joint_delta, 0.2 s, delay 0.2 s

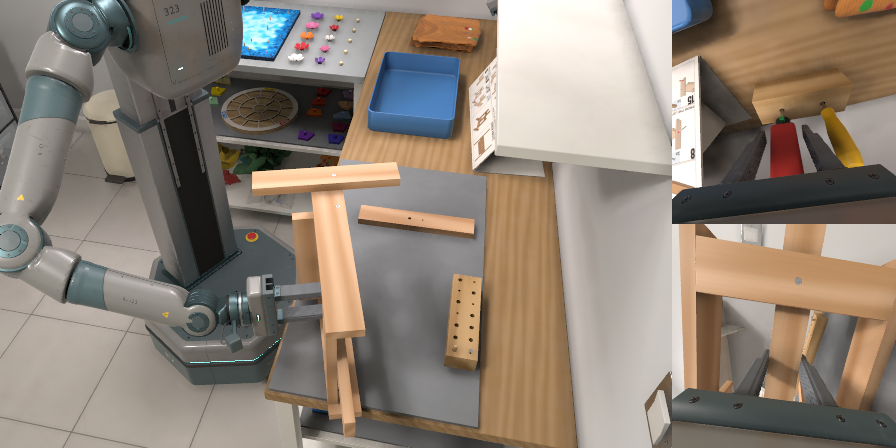R joints 44 51 -73 89 33 23 -64, 713 -182 949, 65 76 0, 0 0 -100, 50. L joints 84 89 -119 45 -39 38 137, 423 984 932, 52 21 -82, -38 92 0, 66. Torso joints 772. Base. Camera 1168 -672 1818, -48 52 -71, 74 68 -1

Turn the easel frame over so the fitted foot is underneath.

R500501502502501499500490 L541637665682210570637500 B500500500
